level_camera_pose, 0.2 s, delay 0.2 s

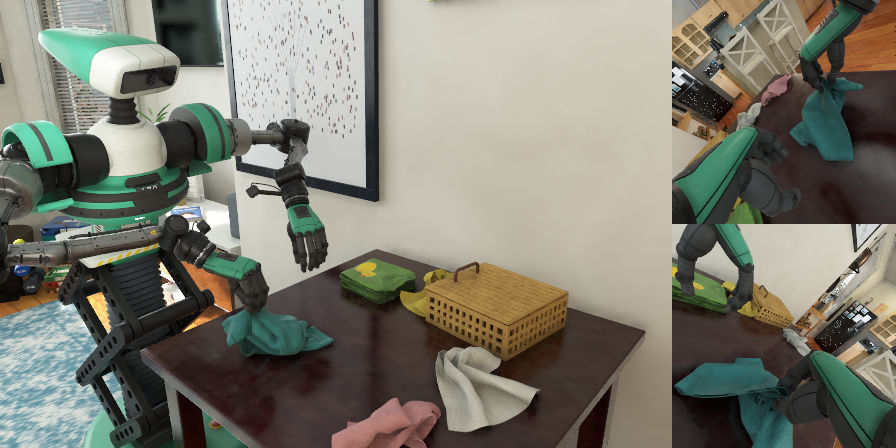R -184 502 988, 26 96 -4, 96 -26 -10, 2, tips 16 35 125, 22 52 126, 6 53 126, -12 47 122, -28 49 110. L -96 485 1166, 2 100 -6, -37 6 93, 46, tips 15 -16 125, 21 -77 126, 4 -77 125, -12 -77 122, -27 -79 109. Camera 1352, -1 32 95, 100 3 0
R454625497526596496596474490002t500500500i500500500m500500500r500500500l500500500 L476621541502600494463506593046t500500500i500500500m500500500r500500500l500500500

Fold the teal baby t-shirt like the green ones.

R454625497526596496596474490000t505542477i497476488m499487493 L468627540503600491465509593038t500497499i500503499m500504500r500502500l500502500
